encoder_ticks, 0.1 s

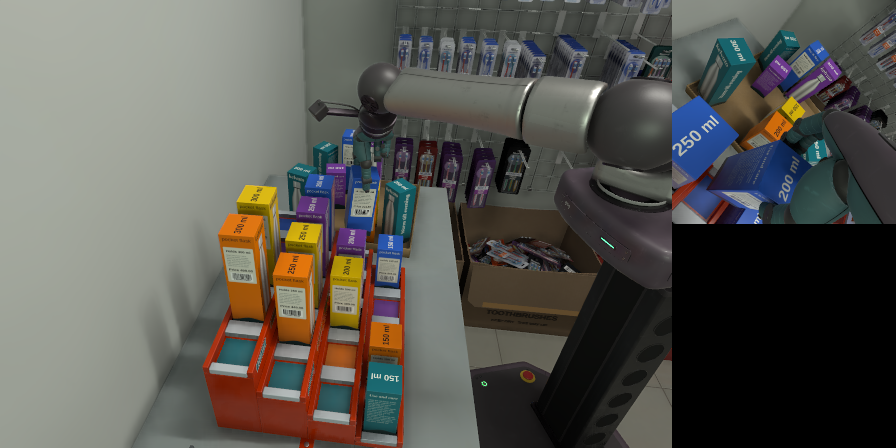R joints -38 68 -84 93 42 63 52, 524 -170 263, -3 9 -100, -13 -99 -9, 47, tips 15 14 124, 24 76 125, 6 76 125, -10 42 56, -22 42 51. Torso joints 798. Base. Camera 731 596 721, -16 -80 -59, -98 18 1
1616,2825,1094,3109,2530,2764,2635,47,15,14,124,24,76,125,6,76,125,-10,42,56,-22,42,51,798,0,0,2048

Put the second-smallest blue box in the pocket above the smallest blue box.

1613,2900,1116,3074,2564,2814,2773,33,16,33,121,22,66,124,5,66,123,-10,42,56,-21,42,51,799,0,0,2048
